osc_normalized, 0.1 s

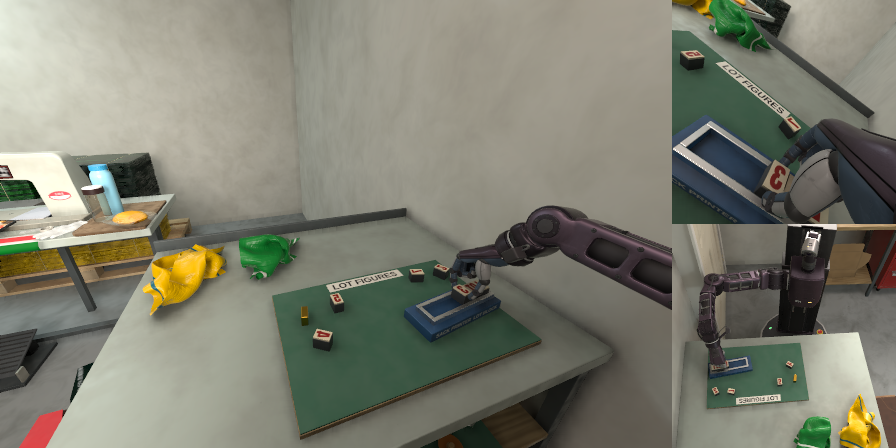R 524 -352 66, -5 17 -98, 96 29 0, 16, tips 12 19 104, 13 58 105, 6 38 52, -9 35 47, -18 35 43. Base. Camera 142 -19 405, 90 -16 -40, -18 -98 0

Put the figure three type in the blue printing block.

[-0.001, -0.001, -0.008, 0.000, 0.000, 0.000, 0.97, 0.000, 0.000, 0.000, 0.000, 0.000, 0.000, 0.000, 0.000, 0.000, 0.000, 0.000, 0.000, 0.000, 0.000, 0.000, 0.000, 0.000, 0.000]
